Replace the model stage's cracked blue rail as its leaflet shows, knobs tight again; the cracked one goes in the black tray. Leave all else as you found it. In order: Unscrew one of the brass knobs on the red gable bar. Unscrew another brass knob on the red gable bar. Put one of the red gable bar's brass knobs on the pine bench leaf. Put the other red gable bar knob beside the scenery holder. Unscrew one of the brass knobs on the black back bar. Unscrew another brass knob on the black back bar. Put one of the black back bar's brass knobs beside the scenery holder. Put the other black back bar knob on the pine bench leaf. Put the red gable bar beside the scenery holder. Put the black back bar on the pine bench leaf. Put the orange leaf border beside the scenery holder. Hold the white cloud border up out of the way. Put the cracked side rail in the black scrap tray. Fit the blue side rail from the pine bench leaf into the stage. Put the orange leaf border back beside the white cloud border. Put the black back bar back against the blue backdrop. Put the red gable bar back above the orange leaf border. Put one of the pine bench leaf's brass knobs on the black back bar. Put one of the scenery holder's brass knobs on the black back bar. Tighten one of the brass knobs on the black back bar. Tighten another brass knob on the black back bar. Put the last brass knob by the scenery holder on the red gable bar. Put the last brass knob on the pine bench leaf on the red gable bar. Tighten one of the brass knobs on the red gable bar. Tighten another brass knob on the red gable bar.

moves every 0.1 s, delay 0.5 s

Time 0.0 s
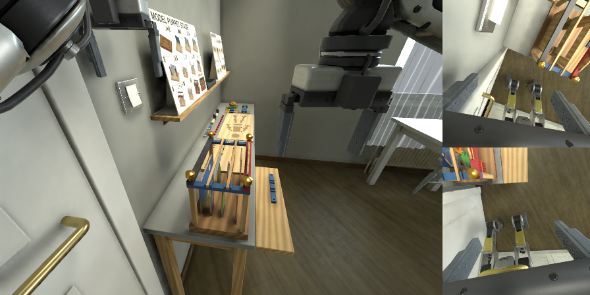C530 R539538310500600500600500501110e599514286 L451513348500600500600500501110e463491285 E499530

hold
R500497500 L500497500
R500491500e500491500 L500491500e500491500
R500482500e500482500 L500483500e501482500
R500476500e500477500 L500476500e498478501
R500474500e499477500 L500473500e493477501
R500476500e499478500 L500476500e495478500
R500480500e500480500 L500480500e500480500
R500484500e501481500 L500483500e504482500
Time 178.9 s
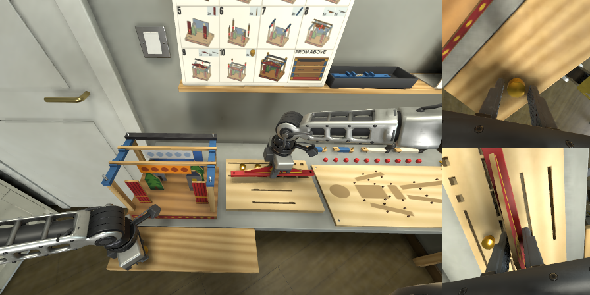C547 R544622335500600501502501400019e600541297 L442647280499600499554500416036e382560254 E493547

R468457489499502500500
R459468487
R452478486500501500500e465486520 L500498500500500500504
R447486486e457487521 L500490500
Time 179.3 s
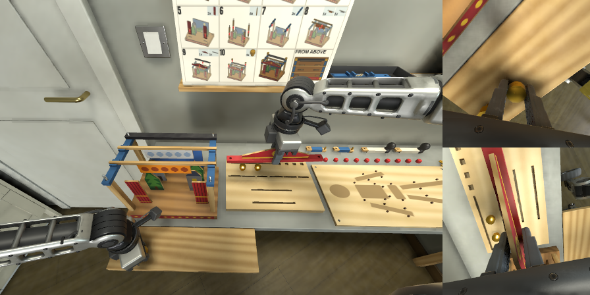C547 R538597331500600500501500400019e601530297 L441648280499600500554501416026e382561254 E493547

R445492486 L500483500
R445497485500500500500 L500488500
R446501486 L500496500
R445504487
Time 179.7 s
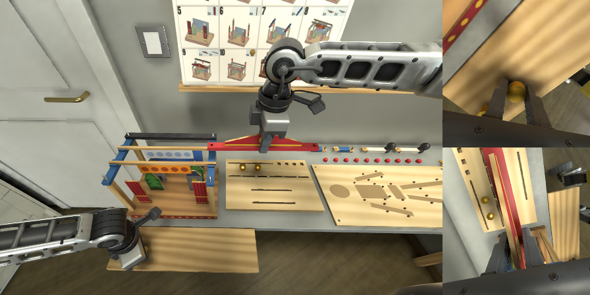C547 R521582326500600500499500400019e590523304 L441648280499600500554501416026e382561254 E493547

R445505486
R445506486
R446507487
R451509488
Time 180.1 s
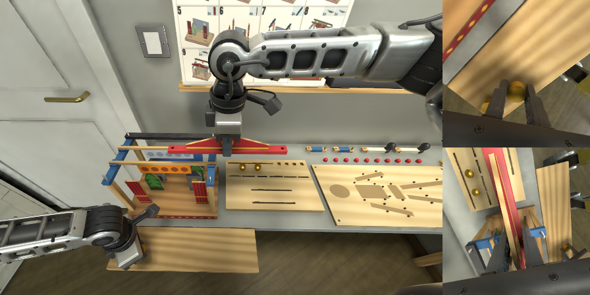C547 R497580319501600500498500400019e568521312 L442643280499600500554501416026e381559254 E493547

R459511490
R471512493
R482512496
R492508499
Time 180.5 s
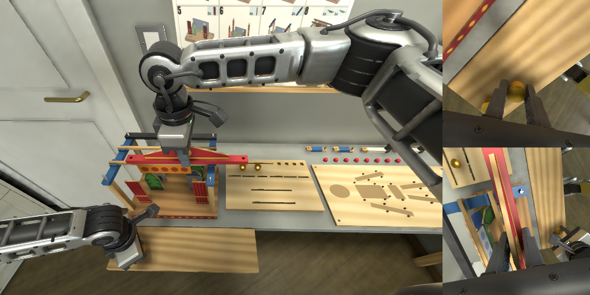C547 R476583314501600499498499400019e550523313 L441643280499600500554501416026e381559254 E493547

hold
hold
hold
R500500500
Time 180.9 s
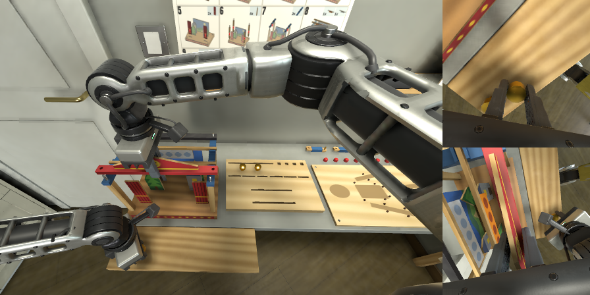C547 R459588310500600500498500400019e531527309 L442643280499600500554501416026e381559254 E493547

R500502500
R500503500
R500504500
R500505500
R500505500
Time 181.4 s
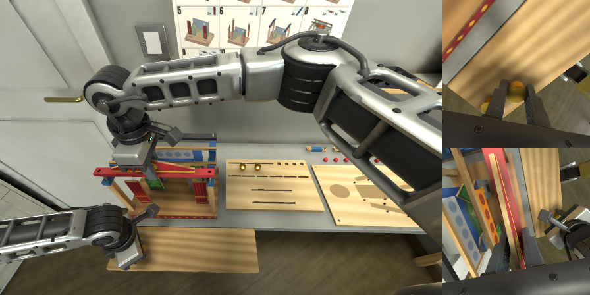C547 R459589310500600500498500400019e530527309 L442643280499600500554501416026e381559254 E493547

R500505500
R500505500
R500505500
R500505500
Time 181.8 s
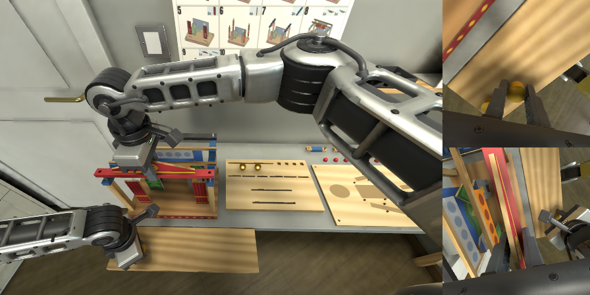C547 R459590310500600500498500400019e530528309 L441643280499600500554501416026e381559254 E493547

R500505500
R500505500
R500504500
R500504500
